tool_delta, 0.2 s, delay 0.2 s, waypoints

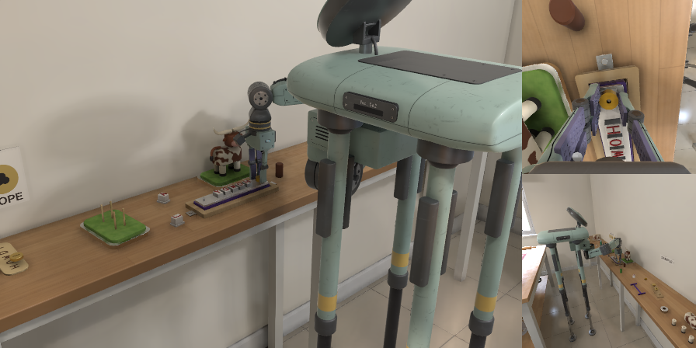R -6 646 1494, 0 100 0, 53 0 -85, 25. Base. Camera 1554, 0 40 92, 100 0 0

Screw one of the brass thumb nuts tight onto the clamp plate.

R499499499500500453508 B500500500
